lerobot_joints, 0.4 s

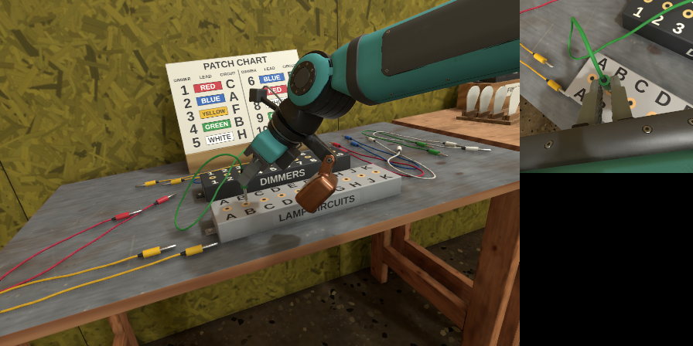R joints -10 -31 135 24 37 146, 464 125 106, 60 35 -72, 50 -87 0, 12. Camera 4 355 312, 81 -46 -36, -53 -84 -11
{"j1.pos": -9.9, "j2.pos": -31.4, "j3.pos": 134.9, "j4.pos": 23.7, "j5.pos": 36.6, "j6.pos": 145.8, "grip.pos": 11}

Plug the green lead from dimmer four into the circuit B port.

{"j1.pos": -10.0, "j2.pos": -31.2, "j3.pos": 135.5, "j4.pos": 24.1, "j5.pos": 35.9, "j6.pos": 145.4, "grip.pos": 0}
